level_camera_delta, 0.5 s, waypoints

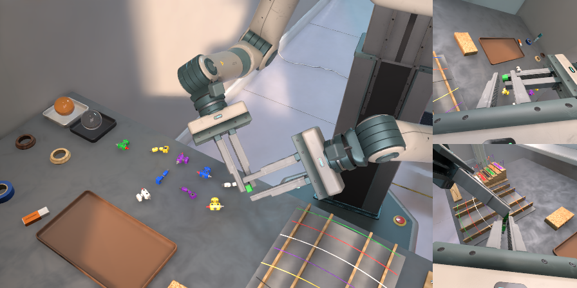R 63 674 563, 40 56 -72, -92 21 -34, 12. L 76 656 541, -83 56 4, -39 -62 68, 28. Camera 1583, 0 70 71, 100 0 0

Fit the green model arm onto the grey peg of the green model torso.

R500500500500500500496 L496502501500500501472
